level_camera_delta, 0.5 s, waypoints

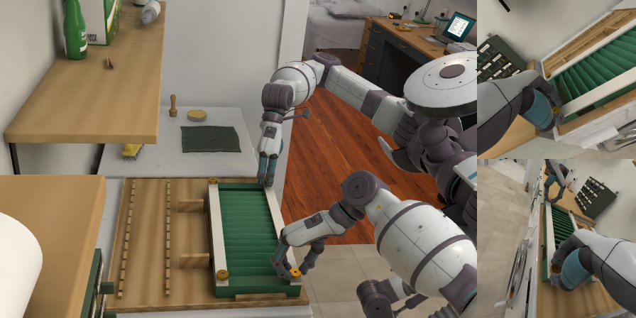R 145 745 1256, 0 100 -3, -30 -3 -95, 20, tips 20 38 152, 33 79 154, 9 78 153. L 188 745 847, -3 100 -2, 99 3 15, 17, tips 24 -40 153, 33 -74 154, 9 -80 154. Base. Camera 825, 3 48 88, 100 -7 0

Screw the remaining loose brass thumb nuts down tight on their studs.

R501499499501582501484t503514496i499492498m499494498 L500499498502574500486t496495498i500501500m500504499 B500500500
